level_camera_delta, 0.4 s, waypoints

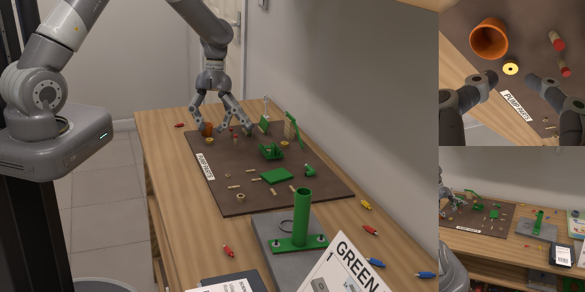R -28 608 1327, -6 96 -25, 97 0 -25, 35, tips 0 -30 176, 30 122 160, 0 27 178, -30 125 157. Camera 675, 0 46 89, 100 0 0

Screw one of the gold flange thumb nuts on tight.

R497531492501501500501t500500500i500504496m500500500r500500500
